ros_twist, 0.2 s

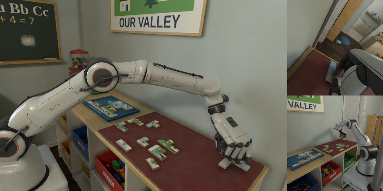R 683 -454 34, 0 1 -100, -14 -99 -1, 0, tips 24 52 154, 26 80 156, 9 62 92, -14 59 82, -31 58 74. Base. Camera 50 -639 479, 63 70 -33, 75 -65 5

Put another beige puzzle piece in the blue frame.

twist: {linear: {x: -0.001, y: 0.035, z: 0.067}, angular: {x: 0.00, y: 0.00, z: 0.21}}
gripper: {position: 0.000}
thumb: {thumb_x: 0.000, thumb_y: 0.000, thumb_z: 0.000}
index: {index_x: 0.000, index_y: 0.000, index_z: 0.000}
middle: {middle_x: 0.000, middle_y: 0.003, middle_z: -0.007}
ring: {ring_x: 0.001, ring_y: 0.005, ring_z: -0.006}
little: {little_x: -0.001, little_y: 0.004, little_z: -0.005}
cmd_vel: {linear: {x: 0.000, y: 0.000}, angular: {z: 0.00}}
